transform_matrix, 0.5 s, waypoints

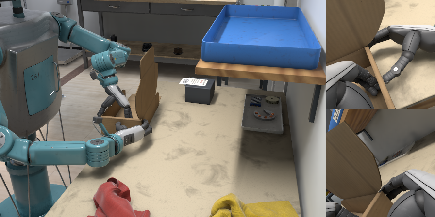R 556 -100 57, -35 93 -13, 94 35 -3, 75, tips 15 0 124, 21 90 126, 4 89 125. L 474 -93 44, -27 -40 -88, -93 -12 34, 75, tips 14 0 124, 17 -93 125, 3 -88 125. Base. Camera 932 -1092 621, -23 87 -43, 97 26 -1
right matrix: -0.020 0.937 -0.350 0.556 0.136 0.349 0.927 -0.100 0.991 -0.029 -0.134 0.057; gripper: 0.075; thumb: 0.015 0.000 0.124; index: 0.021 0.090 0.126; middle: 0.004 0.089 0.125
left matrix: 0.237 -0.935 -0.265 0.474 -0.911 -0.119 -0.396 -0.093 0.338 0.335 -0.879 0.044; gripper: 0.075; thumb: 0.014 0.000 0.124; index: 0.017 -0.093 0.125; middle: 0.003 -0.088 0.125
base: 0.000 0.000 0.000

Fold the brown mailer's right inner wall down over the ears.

right matrix: -0.017 0.941 -0.339 0.569 0.139 0.337 0.931 -0.105 0.990 -0.032 -0.137 0.055; gripper: 0.064; thumb: 0.016 0.009 0.125; index: 0.021 0.089 0.125
left matrix: 0.251 -0.940 -0.231 0.452 -0.903 -0.142 -0.405 -0.074 0.348 0.310 -0.885 0.043; gripper: 0.067; thumb: 0.015 -0.004 0.124; index: 0.021 -0.089 0.125; middle: 0.004 -0.089 0.125
